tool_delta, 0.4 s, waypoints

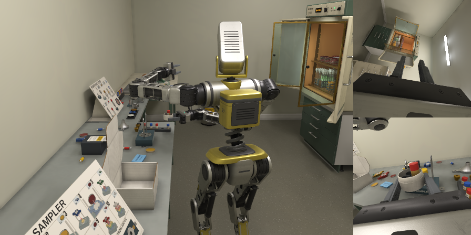R -57 549 1732, -94 0 -35, -35 0 94, 57. L 9 288 1993, 64 -6 77, -9 -100 0, 34. Base. Camera 687, 0 30 95, 100 1 0

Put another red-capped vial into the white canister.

R500500500500500500490 L567489495491533441500 B500500500
